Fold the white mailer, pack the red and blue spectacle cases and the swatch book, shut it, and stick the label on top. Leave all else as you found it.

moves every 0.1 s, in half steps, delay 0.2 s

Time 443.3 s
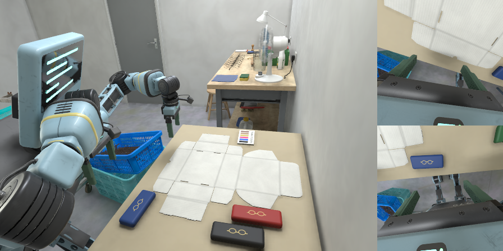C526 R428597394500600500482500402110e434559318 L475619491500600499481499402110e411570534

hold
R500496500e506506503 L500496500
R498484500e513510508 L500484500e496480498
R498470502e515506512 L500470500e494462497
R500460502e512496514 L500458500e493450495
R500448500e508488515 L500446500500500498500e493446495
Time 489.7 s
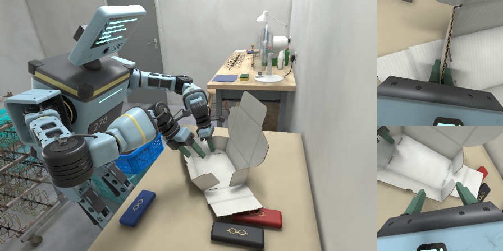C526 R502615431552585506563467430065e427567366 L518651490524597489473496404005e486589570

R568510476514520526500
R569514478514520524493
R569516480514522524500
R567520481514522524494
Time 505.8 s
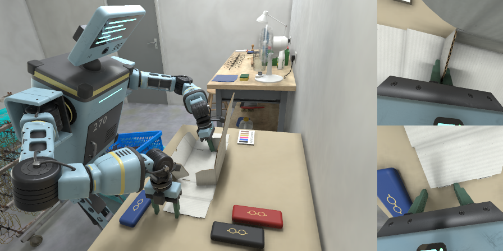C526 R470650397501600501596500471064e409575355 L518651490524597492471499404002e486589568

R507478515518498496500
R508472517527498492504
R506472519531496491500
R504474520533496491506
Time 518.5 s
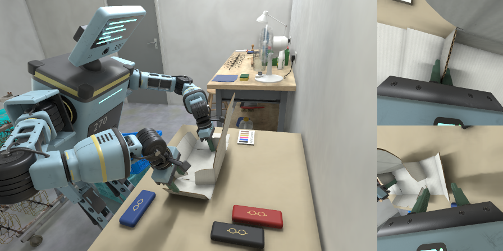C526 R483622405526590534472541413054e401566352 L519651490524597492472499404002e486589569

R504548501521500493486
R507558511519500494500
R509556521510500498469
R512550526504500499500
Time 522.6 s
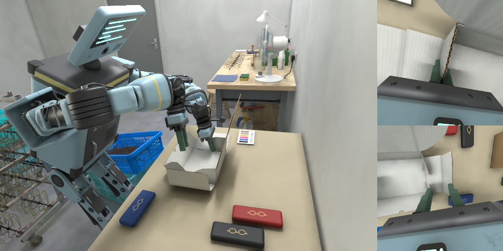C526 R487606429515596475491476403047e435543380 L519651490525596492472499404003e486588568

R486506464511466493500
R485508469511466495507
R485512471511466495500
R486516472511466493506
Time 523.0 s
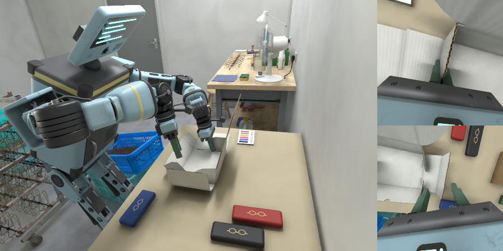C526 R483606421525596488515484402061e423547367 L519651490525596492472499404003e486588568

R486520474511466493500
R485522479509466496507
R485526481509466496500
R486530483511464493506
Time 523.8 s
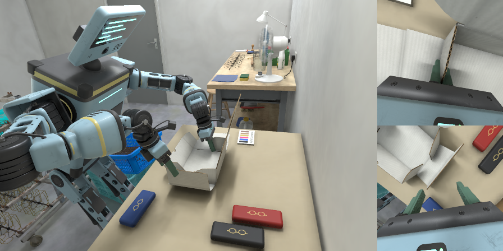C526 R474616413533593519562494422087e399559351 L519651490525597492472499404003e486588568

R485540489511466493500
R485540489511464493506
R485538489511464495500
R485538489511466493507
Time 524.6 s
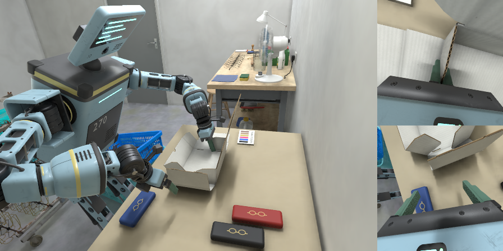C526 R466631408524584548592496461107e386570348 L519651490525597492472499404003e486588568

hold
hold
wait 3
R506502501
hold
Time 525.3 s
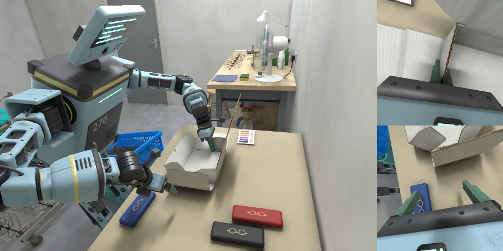C526 R466632408523584550593496464107e386570348 L519651490525597492472499404003e486588568

hold
hold
R510524524505498513500
R517544549510498526500e573510516
R522546563510500528500 L497546507
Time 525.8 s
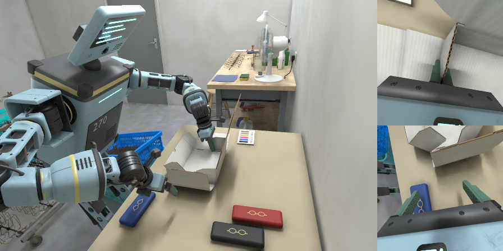C526 R466632408522584550593497464107e389571348 L519651490525597492472500404003e486588568

R521530559504502520500
R515516556497506507500
R511504551489510496500
R509494547483514489500
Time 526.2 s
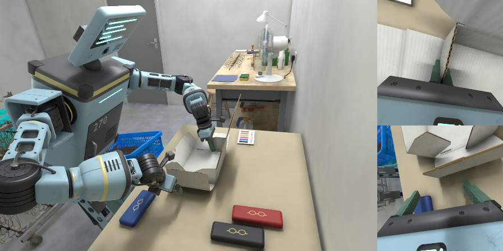C526 R469640421508583555592515464107e403573353 L519651490525597492472499404003e486588568

R506490546480518484500e525472511
R506486552480518482500e532470513
R503488551480518486503e539478518
R507490548481522488500e551484525
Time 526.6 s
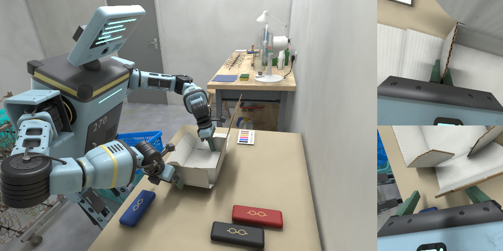C526 R470639430522589541588501452107e409568355 L519651490525597492472500404003e486588568

R516488544482524492495
R532488526490518502500
R544490504498510511492
R550492493500508516500
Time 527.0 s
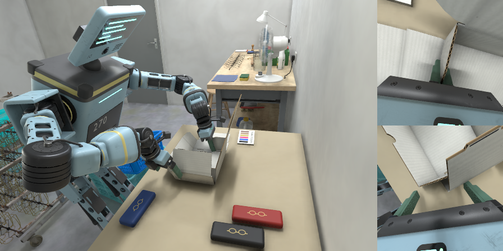C526 R471636440533591524578488439105e420565361 L519651490525597492472499404003e486588568

R550492493501506514500
R534496496500504508500
R516500496501502504500
hold
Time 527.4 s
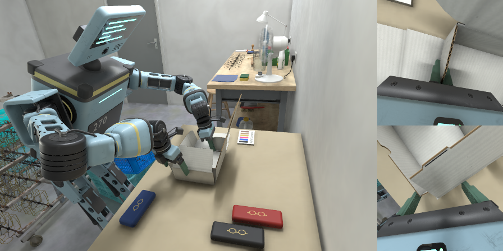C526 R480634439525594522575495434101e425563365 L519651490525597492472499404003e486588568

hold
R523498509497500503481
R535494517495502505500
R528494516
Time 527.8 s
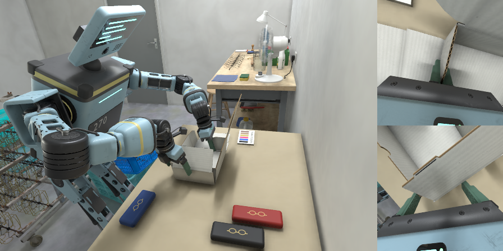C526 R481634439524594522575496434101e426563366 L519651490525597492472499404003e486588568

R514498507
R511500502500500500500
hold
R510502500
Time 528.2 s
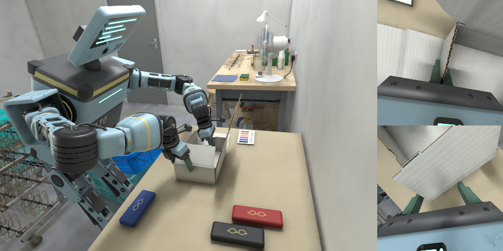C526 R484633441522595520575497434083e430562369 L519651490525597492472499404003e486588568

hold
hold
R511496504495498485500
R512492508487494470494e500484502
R513490511485488469500e506482509
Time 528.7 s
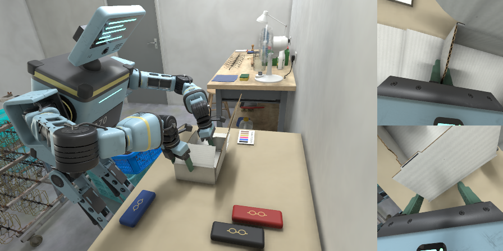C526 R484632441523595519575496434083e430562369 L519651490525597492472499404003e486588568

R514492515486482474500
R515496521486472485500
R516500527485466497500
R521504540487464507500
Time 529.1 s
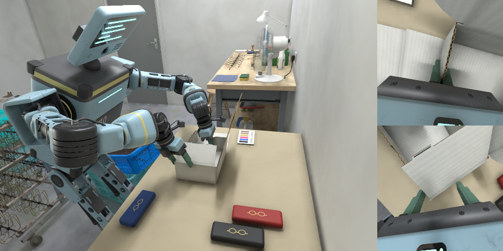C526 R485631442539591511577474442078e430559370 L520651490524597491472498404003e486588569

R523512556491466516496
R522524561494472526500
R522534563497474533500
R522544561500476537500
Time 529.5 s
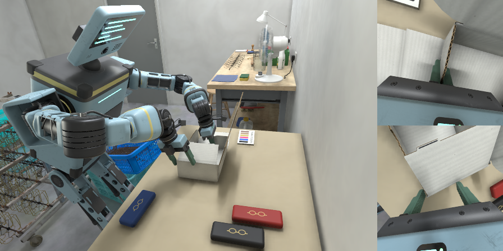C526 R486632444529596504587476457075e437556379 L521651494526597494475501403003e486588570

R509506502503500495500 L509506502498500502500
hold
hold
hold
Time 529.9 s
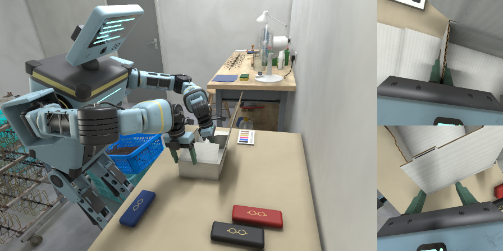C526 R488631444524597498586478454074e439554381 L522650495526596495478501403003e486588571

hold
hold
hold
hold
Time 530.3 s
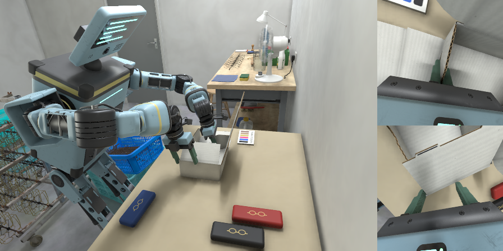C526 R488631445524597501588479457074e439555380 L523651495526596495478501403002e486588571

hold
R497508503500498502500
hold
hold
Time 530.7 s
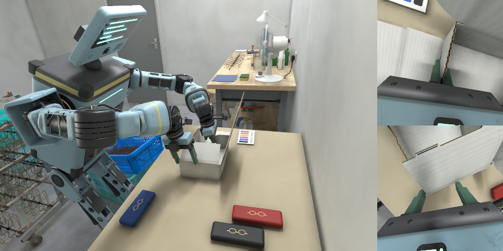C526 R488631445524597501588479457074e438555380 L523651495526596495478501403002e486588571

hold
hold
R498504502510502490503 L497514497
R499500504517506476507 L498522498
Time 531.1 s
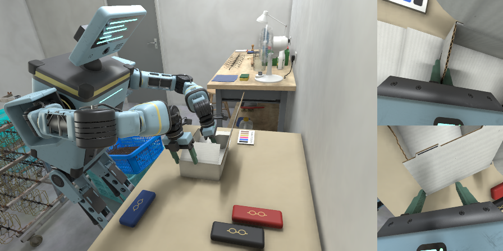C526 R488631445524597501588479457074e438555380 L523651495526596495478501403002e486588571

R500496502520510471500 L498530498
R503492503518508469507 L500538500
R506488509505500468500
R510488516489492470500
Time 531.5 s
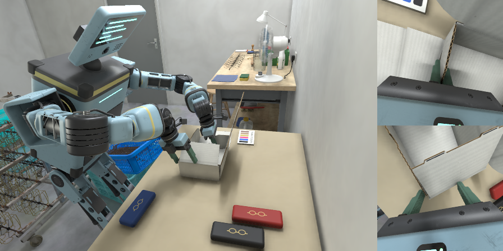C526 R488630445541591510581469450088e433558373 L523651495526596495477501403002e486588570

R511490520480484476500
R511492522476480485500
R514500526474478496500
R515508529477478505494
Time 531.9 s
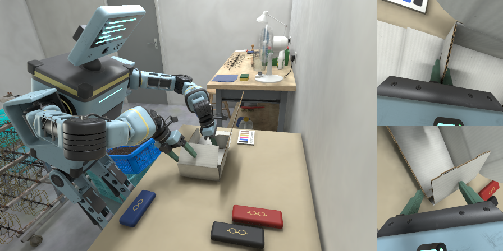C526 R488627449558581507576449459088e436558376 L523651495527596495477501403002e486588570

R515520531482482518500
R515526529486488528500
R512520518494494520500e520492536
R508508506
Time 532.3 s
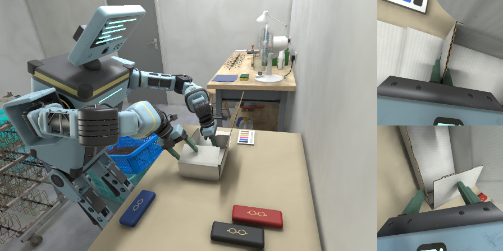C526 R490629455551586501584450479083e443554387 L523651495527596495477501403002e486588570

hold
R505502497500500500500
hold
hold
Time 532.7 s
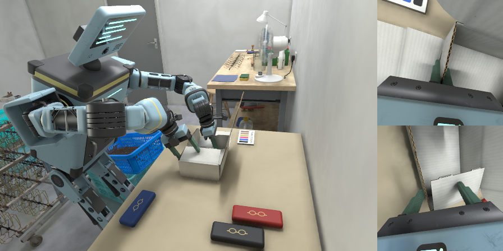C526 R491630457546589501587455481083e444554388 L523651495527596495477501403002e486588570

R512514499497502515495 L498540500
R518526500496504528500 L498540502
R515530503499506533500
R511530502501506533495 L497540505
R508534498503508532500
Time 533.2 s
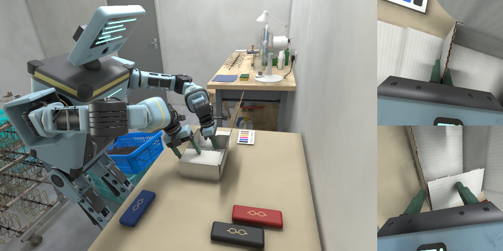C526 R492633457534594498592466480078e446555392 L523651495527596494477501403002e486588570

R507538494503508532500 L497542507
R506538490503508530500
R505534487502508528500 L496542509
R501526477502510520500e500516498
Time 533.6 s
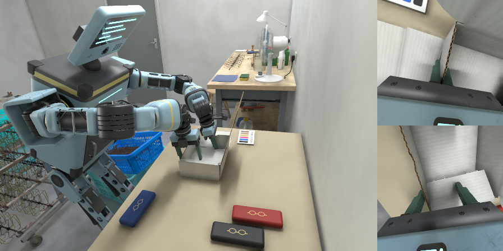C526 R492638457510599499596490475074e448561396 L523651495527596494477500403002e486588571

R498518466500512510494
R494510454498514502500
R493506450498510498500
R492508455496494499504
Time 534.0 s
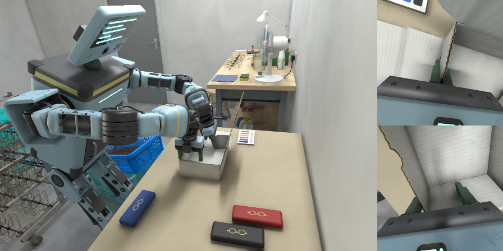C526 R491642453498600501595502468069e447563393 L523651495527596494478500402002e486588571

R492510457494478499508
R493512459492472500500
R491512461490470500505e491492486
R491512461490470500500e491490486
